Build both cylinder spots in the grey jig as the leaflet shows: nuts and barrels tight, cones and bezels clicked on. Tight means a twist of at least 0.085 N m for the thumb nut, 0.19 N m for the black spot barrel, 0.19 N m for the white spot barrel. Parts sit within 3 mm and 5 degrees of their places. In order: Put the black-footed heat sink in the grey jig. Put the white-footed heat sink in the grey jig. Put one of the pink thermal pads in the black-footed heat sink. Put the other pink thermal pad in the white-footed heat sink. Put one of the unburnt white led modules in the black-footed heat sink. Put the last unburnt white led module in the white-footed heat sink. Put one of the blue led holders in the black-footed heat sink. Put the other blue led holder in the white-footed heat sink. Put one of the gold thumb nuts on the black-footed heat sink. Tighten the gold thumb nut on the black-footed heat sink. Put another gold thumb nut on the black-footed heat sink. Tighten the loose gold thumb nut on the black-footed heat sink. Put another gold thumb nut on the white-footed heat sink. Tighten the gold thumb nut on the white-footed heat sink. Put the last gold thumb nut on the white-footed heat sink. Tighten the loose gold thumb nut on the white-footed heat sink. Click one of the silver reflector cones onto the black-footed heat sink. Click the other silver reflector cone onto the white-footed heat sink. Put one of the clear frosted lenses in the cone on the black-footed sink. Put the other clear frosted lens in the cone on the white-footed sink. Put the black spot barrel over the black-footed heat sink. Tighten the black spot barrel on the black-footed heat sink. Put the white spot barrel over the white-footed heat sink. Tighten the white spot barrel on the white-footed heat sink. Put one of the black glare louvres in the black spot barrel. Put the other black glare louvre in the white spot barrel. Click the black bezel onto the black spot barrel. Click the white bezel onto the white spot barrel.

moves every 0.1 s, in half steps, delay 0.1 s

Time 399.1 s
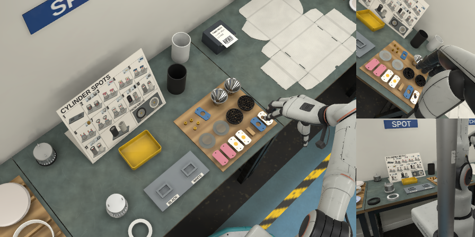C563 R614824403499600500425499566136t521485675i530648677m506649678r482650673l460647646e599742293

hold
B501503500
B504512500
R496498498 B509524500
B513536500
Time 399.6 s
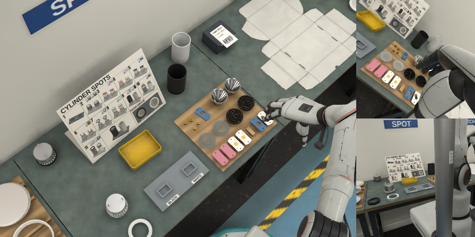C563 R612825401499600500425499566136t521485675i530648677m506649678r482650673l460647646e597742292

R495498497 B517545501
B519552501
B521557500
B521558500
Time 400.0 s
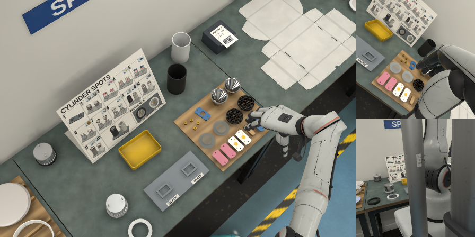C563 R591824391499600500425499566136t521485675i530648677m506649678r482650673l460647646e580742282

B521557501
B520555501
B518549500
B515541500
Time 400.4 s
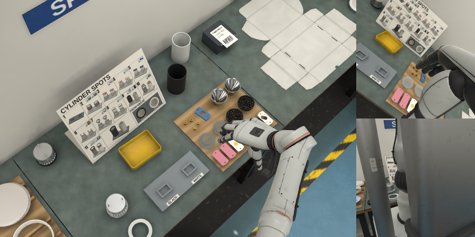C563 R568824378499600500425499566136t521485675i530648677m506649678r482650673l460647646e556742270

B511531500
B507519500
B503508500
hold
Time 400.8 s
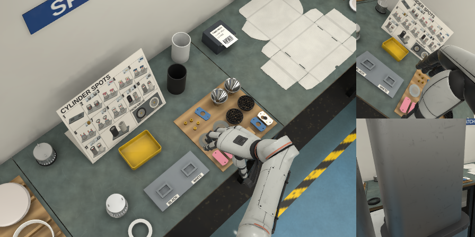C563 R556824372500600500425500566136t521485675i530648677m506649678r482650673l460647646e543742262

hold
hold
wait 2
Rr500498500
Ri502500500m501500500r500472500l501489505
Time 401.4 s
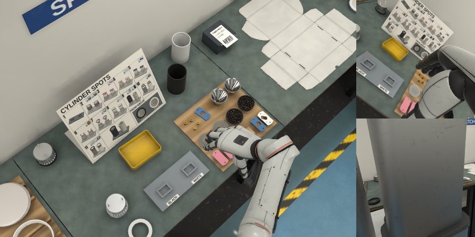C563 R557824372499600500425499566136t521485675i530648677m506649678r482650673l460647646e542742262

Ri503500500m502500500r501427480l505450508
Ri503500500m503500500r503415438l510415480
Rr503447427l509427438
Rr502484454l505468436
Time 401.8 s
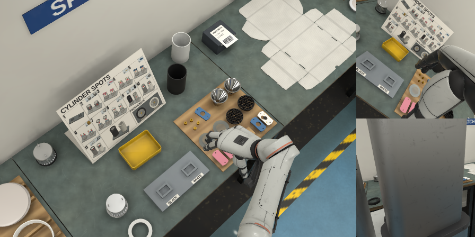C563 R557824372499600500425499566136t521484675i533648677m508649678r484571646l464588651e542742262

Rr501499486l501497467
Rr501500497l500502490
R496500498t500502501i500494501m500497500r500501494l500501496
R489498490t500508501i500489501m500492500r500501495
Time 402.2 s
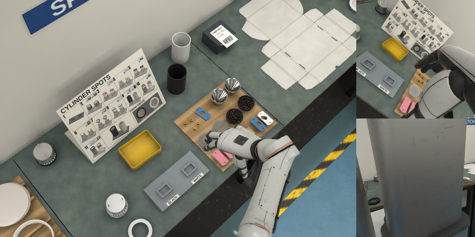C563 R557824372499600500425499566136t521484675i533648677m509649678r486556599l470555588e542742262

R477498483t500513501i500487500m500488500
R457500482t500513501i500489500m500488500
R436504486i500489500m500488500
R416510492i500495500m500488500
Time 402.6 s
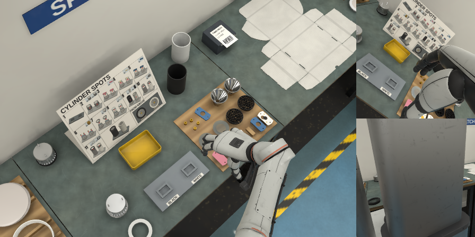C563 R552825369499600500425499566118t521496676i533633678m509637678r486557594l469556585e540742258

R403514495i500495500m500495500
R397516498t500502498i501496500m500495500
R396516500t500508499
R395516504t500503500i500498500l501500499
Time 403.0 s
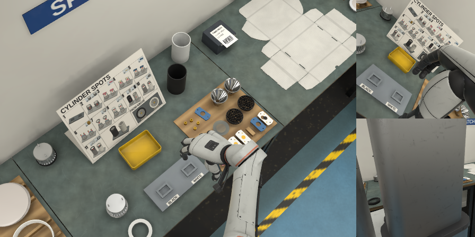C563 R532828368500600499425501566103t522501677i533625678m509626678r486557594l469556585e539742252

R395518506t500513501i499493500m500492499r500501497l501500497
R395518506t500504500i499500500m500499500r500501500l501500500
R397518507t500510500i500497500m500497500r500500499l500500499
R396518509t499497500i501504500m500504501r500500502l500500502
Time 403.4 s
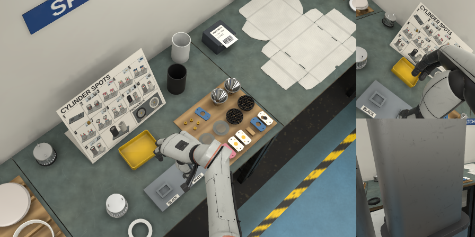C563 R509832370501600499425501566086t522512677i533619678m509620677r486557592l470556583e540742252

R394520510
R396520511t500496500i500503500
R397518512
R397518514
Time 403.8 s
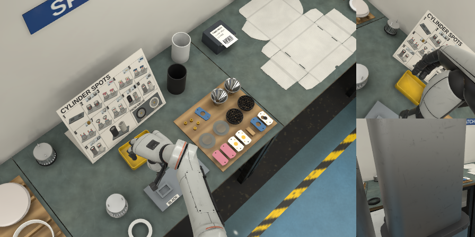C563 R486836372501600499425502566092t521510677i534623678m509623678r486557594l470556585e539742259

R397520512
R397520514
R397518514
R396518515
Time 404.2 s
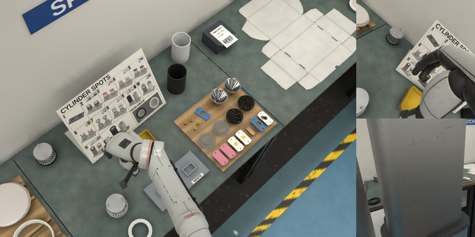C563 R463841375501600499425502566092t521510677i534623678m509623678r486557594l470556585e534743270

R398520516
R399520517
R397520518
R399520519
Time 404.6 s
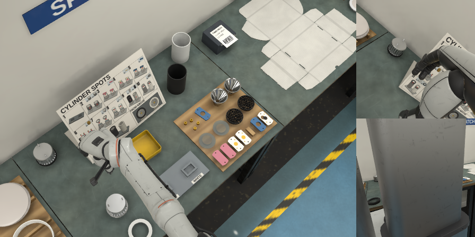C563 R440846378501600499425502566092t521510677i534623678m509624678r486557594l470556585e523747281

R398520521
R399520522
R399520522
R399520523
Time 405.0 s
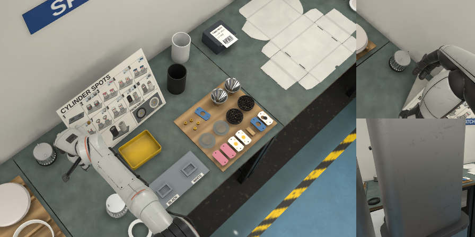C563 R418850383501600498425502566092t521510677i534623678m509624678r486557594l470556585e510754291

R400520526
R408518528
R413516530
R428514531
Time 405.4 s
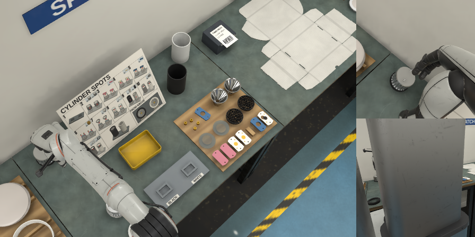C563 R396855388501600498425502566092t521510677i534623678m509624678r486557594l470556585e496767300

R446512530
R468506527
R485504524
R495500515
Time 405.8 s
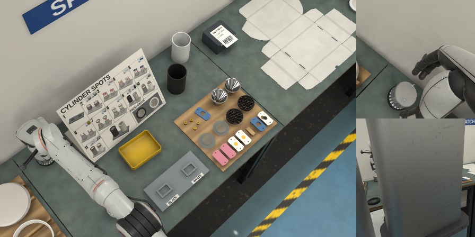C563 R383858394501600499425502566092t521510677i534623678m509624678r486557594l470556585e486780307

hold
hold
hold
hold
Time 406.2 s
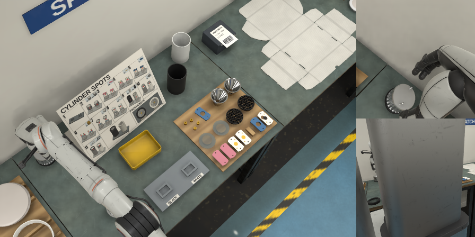C563 R382858395500600499425501566092t521510677i534623678m509624678r486557594l470556585e486782308

hold
R504496500
hold
hold
hold
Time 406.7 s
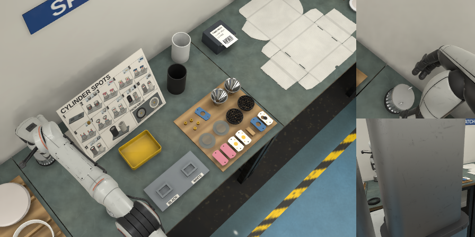C563 R382858396500600499425500566092t521510677i534623678m509624678r486557594l470556585e486782308

R501510503
R502524505
R504540506
R502548505
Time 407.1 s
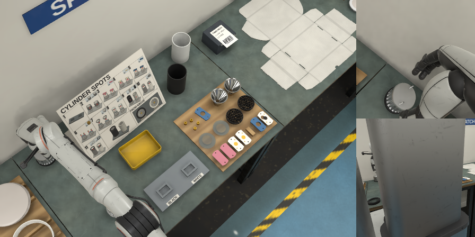C563 R382861397500600499425500566092t521510677i534623678m509624678r486557594l470556585e486783308

R502552505
R502548501
R503538499
R501532498
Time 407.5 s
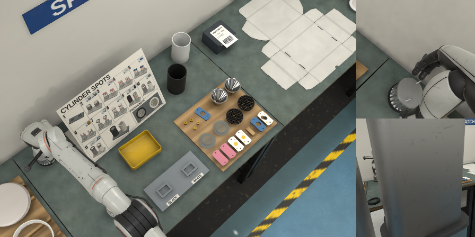C563 R382873398500600499425501566092t521510677i534623678m509624678r486557594l470556585e484786310

R503522499
R503514499
R502506501
hold
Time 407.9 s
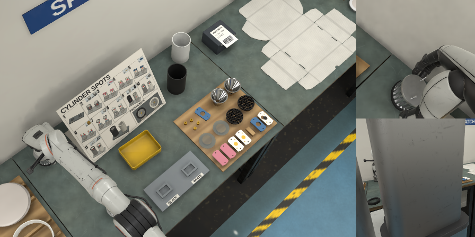C563 R382878398500600499425501566092t521510677i534623678m509624678r486557594l470556585e484788311

hold
Rt500501500i500498500m500497500
Rt500507500i500492500m500492500
Rt500511500i500488500m500488500
Rt500510500i500488500m500488500
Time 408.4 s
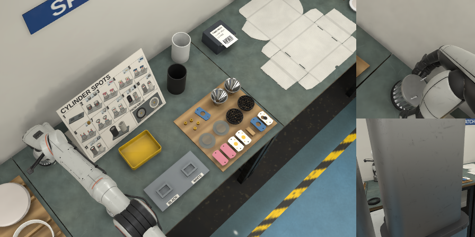C563 R382878398500600499425500566087t521512677i534620678m509620678r486557594l470556585e484788311

Rt500509500i500500499m500499500
Rt500502500i500498500m500497499r500500499l500500499
Rt501514498i499492499m500492497r500500496l500500497
Rt502524496i499484499m500484496l501500496
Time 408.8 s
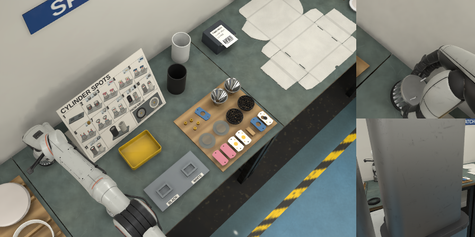C563 R382878398500600499425500566072t521521677i534614678m509614679r486557594l470556585e484788311

Rt502528495i499484498m500484496r500500496l501501496
Rt502531494i498482498m500481496r500500496l501501496
Rr500500496l501501497
Rr499501496l500501497
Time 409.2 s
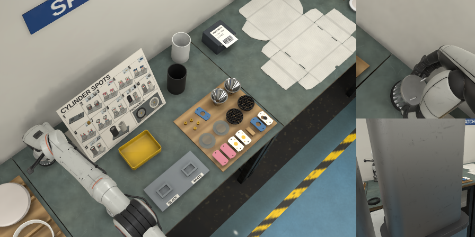C563 R382878398500600499425500566068t522522677i534611678m509612678r486557589l470557580e484788311

Rr499501496l500501497
R502496496
R502484496t501531494r500501496l500501497
R503468499
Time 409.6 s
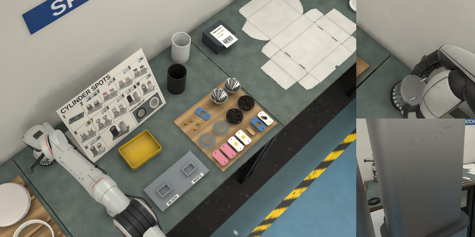C563 R382878398500600499425500566068t522522677i534611678m509611678r486558584l470558576e484788311

R504444500500506500500m500483496r500501497l500501497
R510426493500512500500r500502498
R527416480500520500500
R548416467500526500500
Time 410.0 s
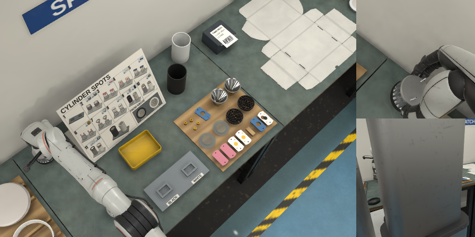C563 R383868397500600499428500570068t521521677i534611678m509611678r486559580l469559572e485784308

R566426458500530500500
R577438454499532497500
R586450454499532497500
R589454455499532497500
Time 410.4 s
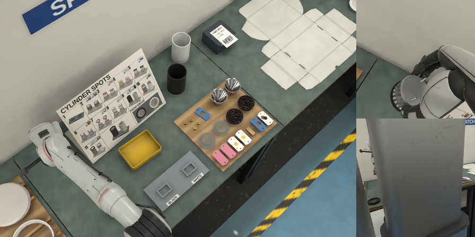C563 R396853389498600499446500584068t521521677i534611678m509611678r486560580l469559572e495765297

R594460455498532495500
R595464456498532495500
R598470460497532496500
R601472463497532496500
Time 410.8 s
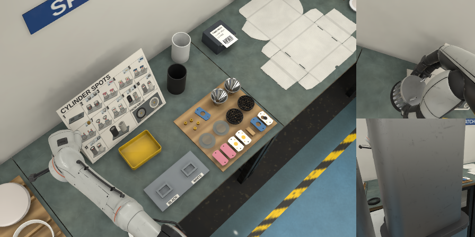C563 R416845379498600500468499595068t521521677i534610678m509611678r486560580l469559572e508753284

R602474466496532494500
R601474468496532494500
R604476471497532496500
R606478472497532496500
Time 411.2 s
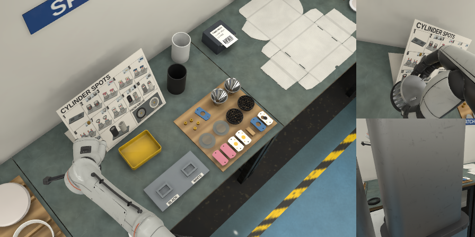C563 R438839372498600499493500600068t521521677i534610678m509611678r486560580l469559572e521746274

R605482474497534496500
R606482476497534496500
R609482480497532496500
R607484484497532496500
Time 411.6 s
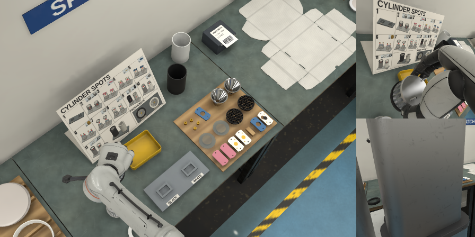C563 R460836366497600499518501598068t521521677i534610678m509611678r486560580l469559572e533743264

R610486487497534496500
R606486490498532495500
R603488493500530496500
R595490496499528497500
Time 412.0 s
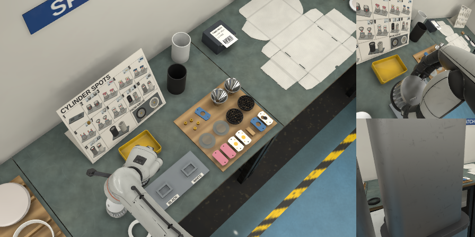C563 R483833363497600499541502591068t521521677i534610678m509611678r486560580l469559572e541742255

R582492499497526496500
R565492502497520496500
R547494502499514497500
R532496502499510497500
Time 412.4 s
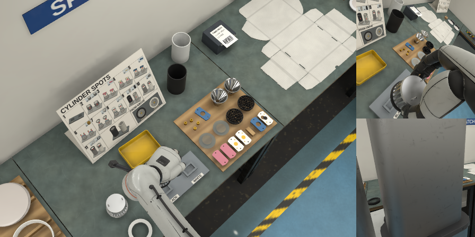C563 R501831362497600499557503582068t521521677i534610678m509611678r486560580l469559572e545742250

R515498500
hold
hold
R500496500501500498500
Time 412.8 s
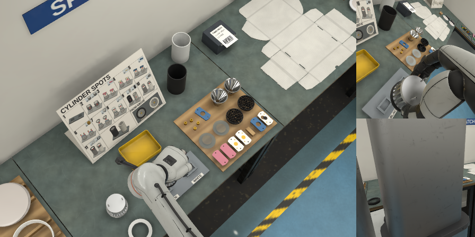C563 R505831363498600498561503579068t521521677i534610678m509611678r486560580l469559572e545743249

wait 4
R501498498
hold
R500498500
hold
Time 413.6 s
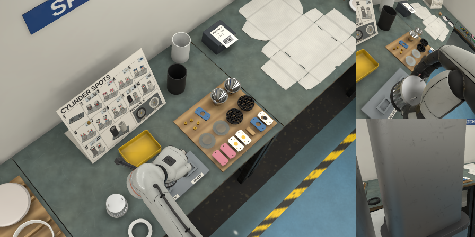C563 R505831363498600499561502579068t521521677i534610678m509611678r486560580l469559572e545743249

hold
Rt503532493r499501499
R501500498
R501510498e501512498
R501524498e501528498
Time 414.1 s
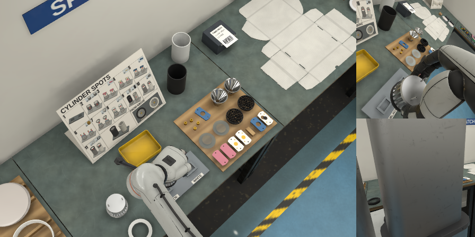C563 R505831363498600499561502579068t522521677i534611678m509611678r486561579l469560572e545743250

R502536501e500540500
R502544501e499542502
R500548500e499542502
R501546498e500542500
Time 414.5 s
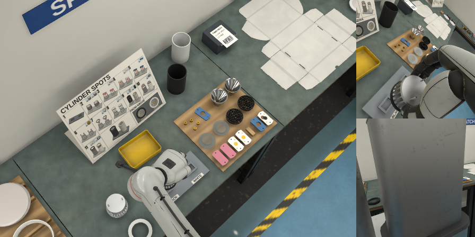C563 R505840363499600499561502579068t522521676i534611678m509611678r485561579l469560572e544750250

R500538500e500542500
R500536500e501542498
R500536500e501542498
R501540498e500542500
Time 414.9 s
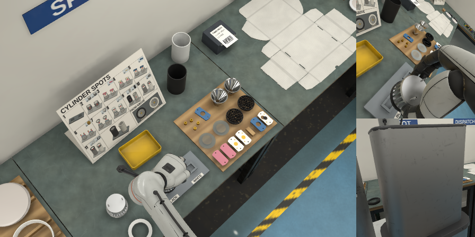C563 R505850363499600499561502579068t522521676i534611678m509611678r485561579l469560572e544759250

R500538500e501540498
R500536500e500540500
R502536501e500540500
R503538499e501542498
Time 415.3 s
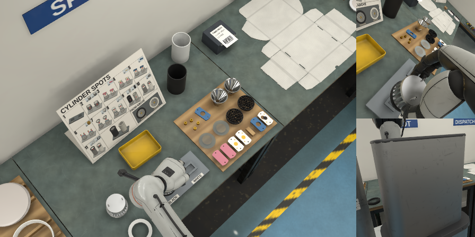C563 R505859363498600499561502579068t522521676i534611678m509611678r485561579l469560572e544768250

R501534498e501542498
R500522500e502540496
R500508500e501524498
hold
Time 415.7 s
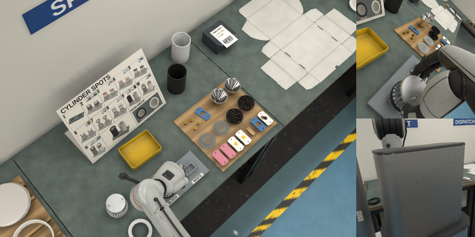C563 R505866363498600499561502579068t522521676i534611678m509611678r485561579l469560572e544777250

hold
hold
hold
R505508498502502510500
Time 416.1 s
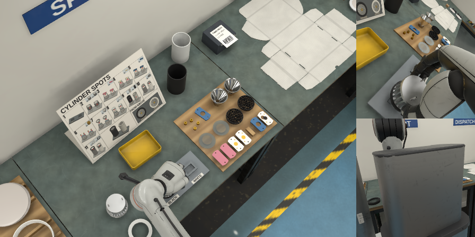C563 R505867363498600499561502579068t522521676i534611678m509611678r485561579l469560572e545778250

R509516495507502519500
R510518493508502521500
R509518495509500519500
R505514498506500511500
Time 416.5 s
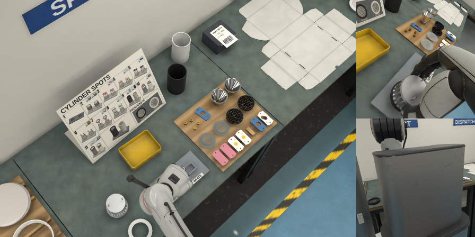C563 R506871362486599503561506579068t522521676i534611678m509611678r485561579l469560572e547779245

R503508499
R503504499
R505500498
R505498498t501532494
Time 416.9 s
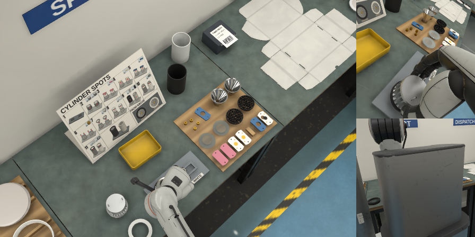C563 R506873362483598504561507579068t522521676i534611678m509611678r485561579l469560572e548779242

R504498500
R497498501497500492500
R490498502495500482500
R485500504494500480500
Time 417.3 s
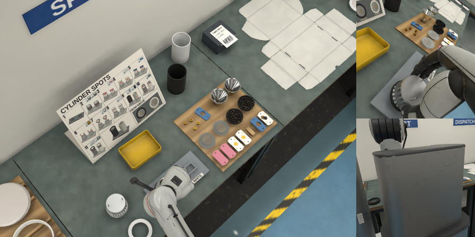C563 R507873362487599503561505579068t521521676i534611678m509611678r485561579l469560572e547779243

R485502504493500481500
R490502502494500489500
R496502500
hold
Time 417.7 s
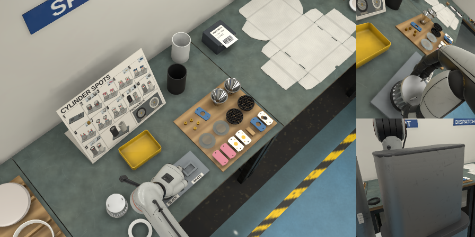C563 R505873363498600500562501579068t521521676i534611678m509611678r485561579l469560572e544778251

hold
hold
R501502498
R501510498t501524496i499487498m500487497
Rt500508499i500496499m500496499
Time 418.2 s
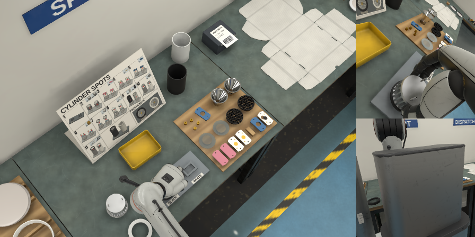C563 R505874363498600500562501579068t522521676i534611678m509611678r485561579l469560572e543778251

Rt500499500i500501500m500501500
Rt500499500m500501500
Rt500499500i499502500m500501500
Rt500498500i499502500m500502500
Rt500494500i500505500m500505500r500499502l500499502
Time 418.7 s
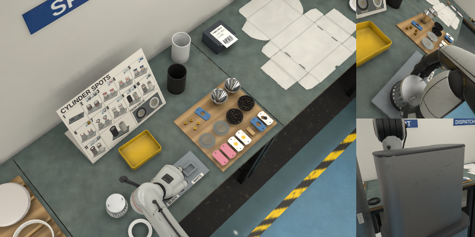C563 R504875363498600500562502579073t522519677i534613678m509613678r485561579l469560572e543778252

R500500500t500490500i500511500m500511500
Ri500508500m500508500r500497509l501497507
Rt500496500r500498506l501499504
Rl501498507
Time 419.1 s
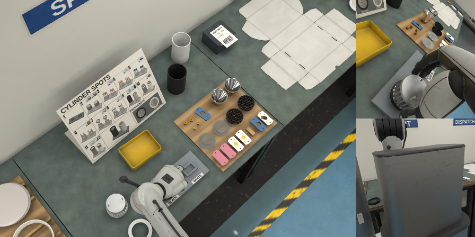C563 R504875363498600499562502579092t522510677i534623678m509623678r486559583l469558575e543778252

Rr500500503l501499506
hold
Rr500500503
Rr500500503l501500501
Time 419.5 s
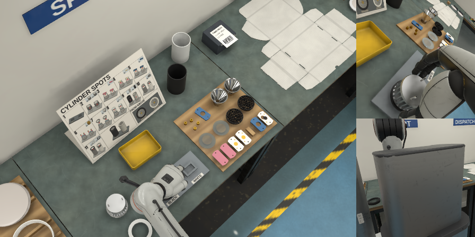C563 R504875363498600499562502579093t522509677i534623678m509623678r486558589l469556583e543778252

R500496500500498500500r500500503
R498484499500490500500r500500503
R498470499500482500500
R495458497503472499500
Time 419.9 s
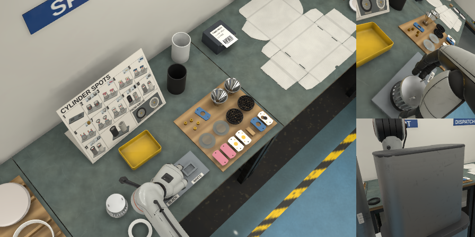C563 R504873363498600499557502582093t522509677i534623678m509623678r486557593l470556584e544778251

R487450494502466501500
R480450491500464500500
R472454489500464500500
R464462488500464500500
